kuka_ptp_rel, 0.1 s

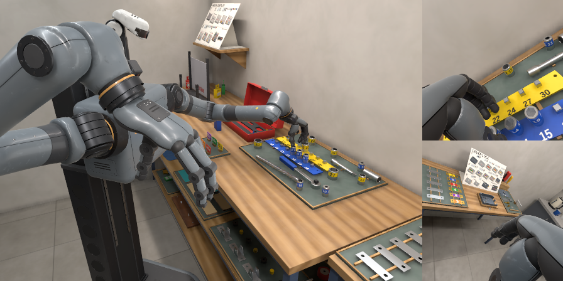R joints 121 124 -88 105 -76 86 -172, 422 -398 1199, 0 0 -100, 100 0 0, 96, tips 17 -13 122, 29 106 123, 6 107 125, -18 107 121. L joints 9 61 -7 113 28 -92 74, 546 464 894, 3 -1 -100, -62 -79 -1, 34, tips 17 -22 124, 26 -72 125, 6 -72 125, -13 -40 66. Torso joints 578. Base. Camera 621 -751 1453, -33 85 -42, 94 35 -2

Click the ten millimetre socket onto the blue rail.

R: PTP_REL {A1 0.02, A2 0.02, A3 0.03, A4 0.05, A5 0.00, A6 0.03, A7 0.03}
L: PTP_REL {A1 3.64, A2 -1.51, A3 -3.41, A4 -0.87, A5 -0.58, A6 -0.73, A7 -0.05}
L: GRIP(34.3)
